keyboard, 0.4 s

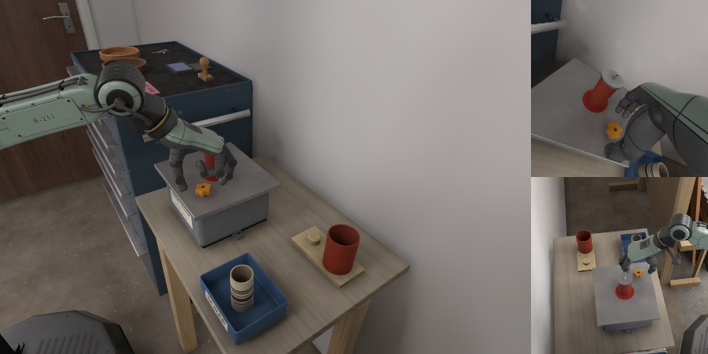R -129 423 595, 0 100 0, 90 0 43, 68, tips 19 12 149, 31 99 150, 8 99 150, -13 48 80. Camera 593, 2 57 82, 100 -3 0

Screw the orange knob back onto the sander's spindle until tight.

> f15 s1 x32 thumb 0 13 0 index 0 -14 0 middle 0 -14 0
